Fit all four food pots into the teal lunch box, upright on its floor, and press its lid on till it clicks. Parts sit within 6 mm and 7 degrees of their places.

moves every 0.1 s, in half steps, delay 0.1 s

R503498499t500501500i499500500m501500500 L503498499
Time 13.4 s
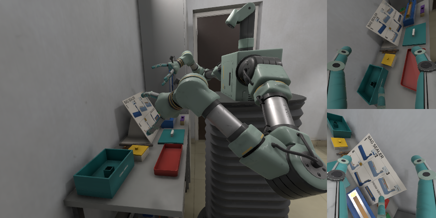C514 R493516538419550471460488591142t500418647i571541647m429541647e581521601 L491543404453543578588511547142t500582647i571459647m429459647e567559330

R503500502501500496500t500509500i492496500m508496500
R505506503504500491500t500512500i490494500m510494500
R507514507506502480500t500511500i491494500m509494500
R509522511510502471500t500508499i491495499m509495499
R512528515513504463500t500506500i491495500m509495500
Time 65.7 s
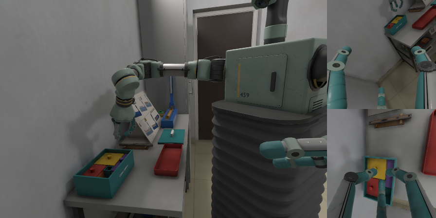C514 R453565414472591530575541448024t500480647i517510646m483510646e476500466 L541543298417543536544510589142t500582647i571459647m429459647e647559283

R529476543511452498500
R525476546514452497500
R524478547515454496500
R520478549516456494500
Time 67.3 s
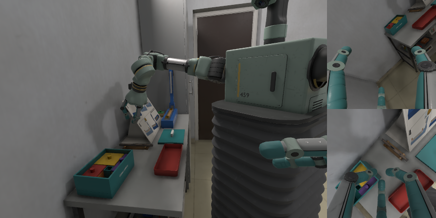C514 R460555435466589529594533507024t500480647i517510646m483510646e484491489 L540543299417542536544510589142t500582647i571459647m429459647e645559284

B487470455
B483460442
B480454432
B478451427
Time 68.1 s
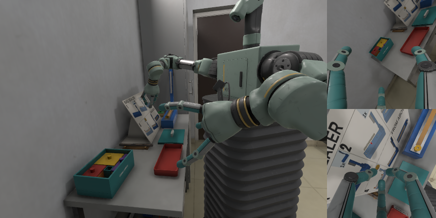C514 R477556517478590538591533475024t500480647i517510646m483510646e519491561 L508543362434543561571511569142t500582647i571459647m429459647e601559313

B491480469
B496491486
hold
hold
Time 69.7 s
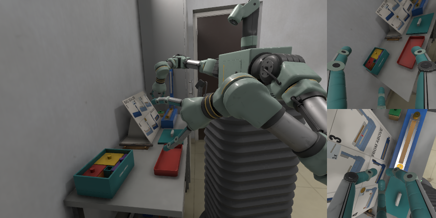C514 R485557532481589540589533468024t500480647i517510646m483510646e527492571 L504544375438543566576510564142t500582647i571459647m429459647e595560319

L503498499
hold
hold
hold
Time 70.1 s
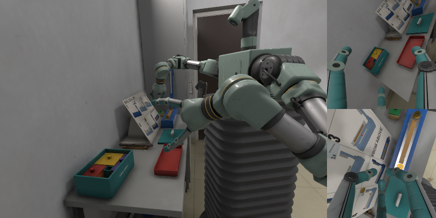C514 R485557532481589540589534468024t500480647i517510646m483510646e527492570 L504544375438543566576510564142t500582647i571459647m429459647e595560319

R502498504t500499500i501501500m499500500
R501498513503494499500
R502498526507486497500t500499500
R501496544511476495500
R502496562513468495500
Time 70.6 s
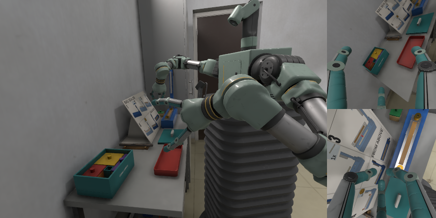C514 R484557534480589541590533473026t500479647i518511646m482510646e529492572 L504544375438543566576510564142t500582647i571459647m429459647e595560319

R502496579513462495500
R503496589512458496500
R504498597508456498500
R503500603506454499500
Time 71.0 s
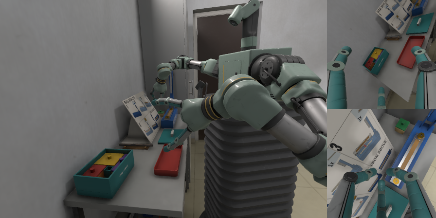C514 R484556547473586542595532496026t500479647i518511646m482510646e542495581 L504544375438543566576510564142t500582647i571459647m429459647e595560319

R503504610502454497500
R504508616506456492500
R503512613512464482500
R503516603518472473500
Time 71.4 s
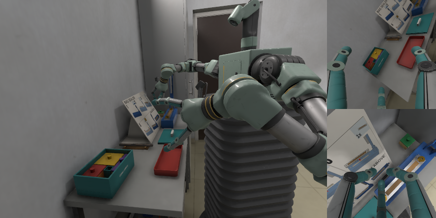C514 R484558566466587536594528521026t500479647i518511646m482510646e559504590 L504544375438543566576511564142t500582647i571459647m429459647e595560319

R499518591522480467500
R500522582523486462500
R500526582521488459500
R502532586515490457500
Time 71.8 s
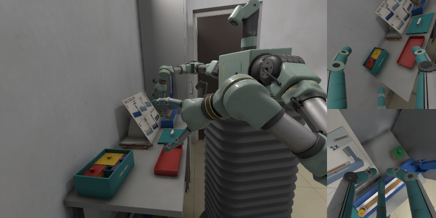C514 R484561582478588543594507535026t500479647i518511646m482510646e558504590 L504544375438543566576510564142t500582647i571459647m429459647e595560319

R502538593504490459500
R502544600491488463500
R502546600478488468500
R503546596468488476500
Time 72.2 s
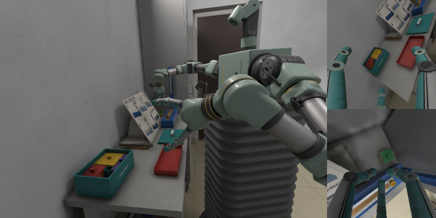C514 R484569597497590543590484541026t500479647i518511646m482510646e554504588 L504544375438543566576510564142t500582647i571459647m429459647e595560319

R504544587461490483500
R504542580456490490500
R503538570456490494500
R502536562461492498500
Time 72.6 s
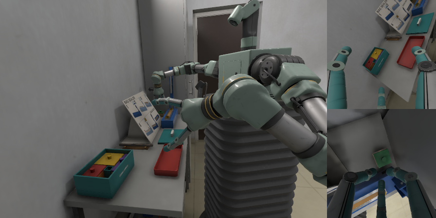C514 R485577612505598521585485550026t500479647i518511646m482510646e549505586 L504544376438543566576511564142t500582647i571459647m429459647e595560319

R502532547468494500500
R500528532477494502500
R503516517
R503506507
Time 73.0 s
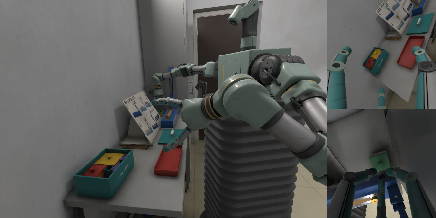C514 R485583619506600503583494555026t500479647i518511646m482510646e541509582 L504544376438543566576510564142t500582647i571459647m429459647e595560319

hold
hold
hold
hold
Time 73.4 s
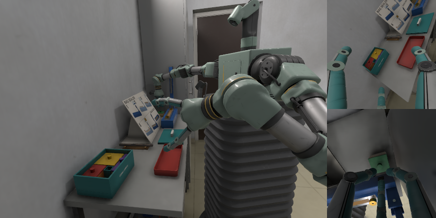C514 R485584620505600502583495556026t500479647i518511646m482510646e541510582 L504544376438543566576511564142t500582647i571459647m429459647e595560319

hold
hold
R505496496
hold
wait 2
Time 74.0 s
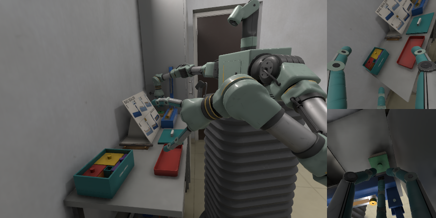C514 R485584619505600502583494555026t500479647i518511646m482510646e541509582 L504544376438543566576511564142t500582647i571459647m429459647e595560319

hold
R502510497
R501528496
R501544496
R501552496
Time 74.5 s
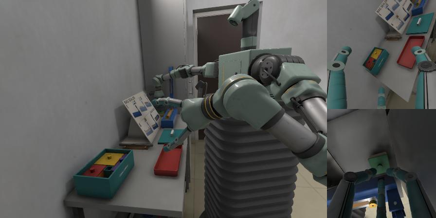C514 R485588619505600502583494556026t500479647i518511646m482510646e540511582 L504544375438543566576510564142t500582647i571459647m429459647e595560319

R501548496
R502540497
R502524497
hold
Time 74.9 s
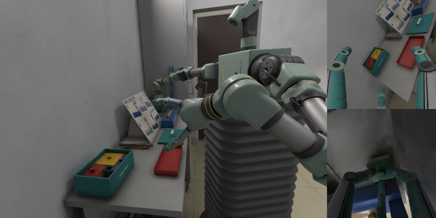C514 R485596619505600502583494556026t500479647i518511646m482510646e538516580 L504544376438543566576510564142t500582647i571459647m429459647e595560319

hold
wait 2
Rt500504500i496498500m504498500
hold
R504496498t500505500i496498500
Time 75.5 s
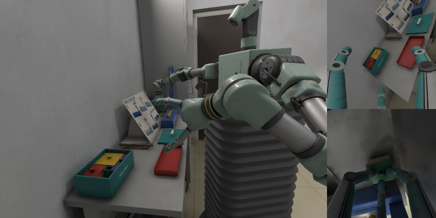C514 R485596619505600502583495556023t500481646i517510646m483510646e538516580 L504544375438543566576510564142t500582647i571459647m429459647e595560319

Rt500505500i496497500m504498500
Rt500504500i496497500m504498500
Rt500499500i496497500m504498500
Rt500504498i494497497m505497497
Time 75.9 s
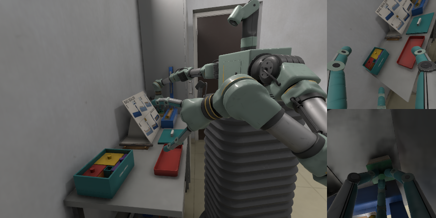C514 R485596619505600502583494556015t500484647i513508648m487508647e538516581 L504544375438543566576511564142t500582647i571459647m429459647e595560319

Rt500513493i485491490m514491490
Rt500521489i477487483m523487484
Rt500522488i476486482m524486483
R501484496t500520488
R499464494t500519489i477485483
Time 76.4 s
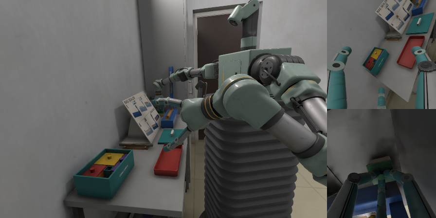C514 R485596619505600502583495556011t500487646i511508646m489507645e538516581 L504544375438543566576510564142t500582647i571459647m429459647e595560319

R488434485
R477406473
R470386455500496500500
R469374443500492500500
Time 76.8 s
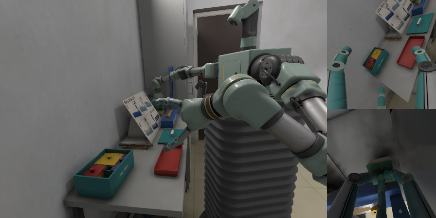C514 R482586616505600502583495556011t500487646i511508646m489507645e540509581 L504544376438543566576511564142t500582647i571459647m429459647e595560319

R483372433500486500500
R508376428500480500500
R534384421500474500500
R553394415500468500500
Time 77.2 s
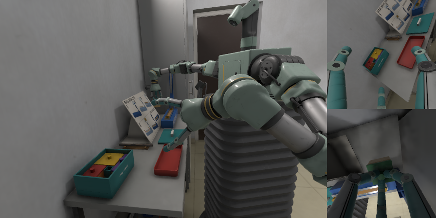C514 R479565605505600503578495562011t500487646i511508646m489507645e546500585 L504544375438543566576510564142t500582647i571459647m429459647e595560319

R556404403500464500500i478484483e564494526
R545416390499462497500
R528426376499462497500
R513436366499464497500
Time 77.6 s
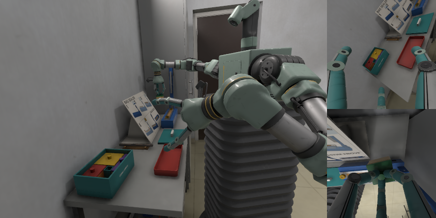C514 R488550590503600504564495577011t500487646i511507646m489507645e556499588 L504544376438543566576511564142t500582647i571459647m429459647e595560319

R506442362498466499500
R507446360498468499500
R511448362498474499500
R514448365500478500500
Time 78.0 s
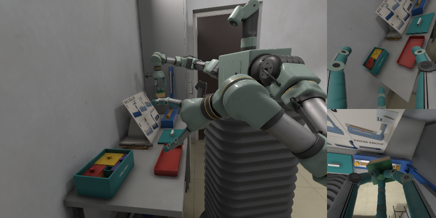C514 R488541567503600505547494588011t500487646i511507646m489507645e552494586 L504544375438543566576510564142t500582647i571459647m429459647e595560319

R517454379498484499500
R515462399
R513472431m522485483
R509484462
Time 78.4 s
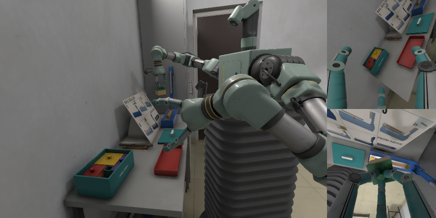C514 R490533547503600505540494592011t500487646i511507646m489507645e546489582 L504544375438543566576510564142t500582647i571459647m429459647e595560319

hold
hold
hold
Ri479483484
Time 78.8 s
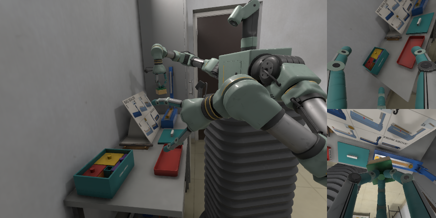C514 R491532544503600505540495592011t500486646i511507645m489507645e546488582 L504544375438543566576510564142t500582647i571459647m429459647e595560319

hold
hold
R500496500
hold
